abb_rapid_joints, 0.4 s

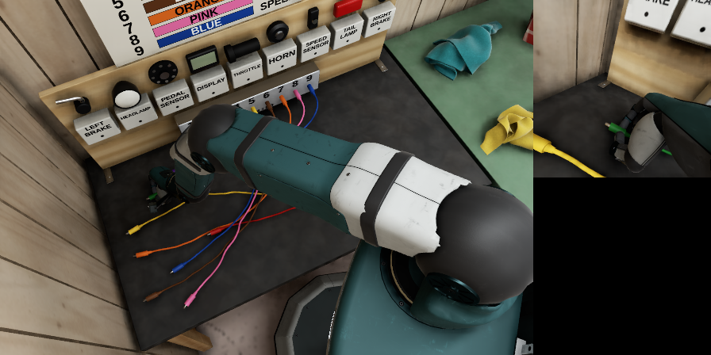R joints 12 100 63 -27 35, 673 -94 -4, 28 30 -91, 78 -63 3, 0, tips 19 35 106, 19 56 107, 6 43 71. Torso joints 935. Base. Camera 188 181 990, 21 -39 -90, -92 -39 -4
MoveAbsJ [11.6,99.6,63.2,-27.4,35.3], vmax, fine, tool0;
g_MoveTo 0.0;
Set_thumb [18.8,34.7,105.6];
Set_index [18.7,55.6,107.1];
Set_middle [6.3,43.5,70.8];
Set_torso [935.0];
Set_base [0.0,0.0,0.0];

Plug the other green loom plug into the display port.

MoveAbsJ [11.6,95.5,68.3,-28.4,35.3], vmax, fine, tool0;
Set_thumb [17.8,40.7,101.6];
Set_index [19.7,48.7,103.2];
Set_middle [6.4,43.5,66.8];
Set_base [0.2,0.0,0.0];
